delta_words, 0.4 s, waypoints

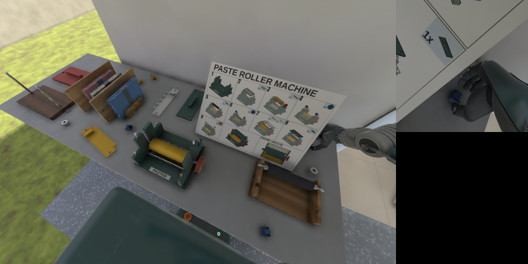R 468 507 282, 0 100 -1, 13 1 99, 35, tips 15 22 124, 21 72 125, 4 72 125, -13 72 122, -27 75 109. Base. Head 25 57. Camera 547, 0 84 55, 100 0 0

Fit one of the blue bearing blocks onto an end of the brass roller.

R down 16 tipaway 0 open 1t500501500i500500500m500500500r500501500l500500500 B500500500
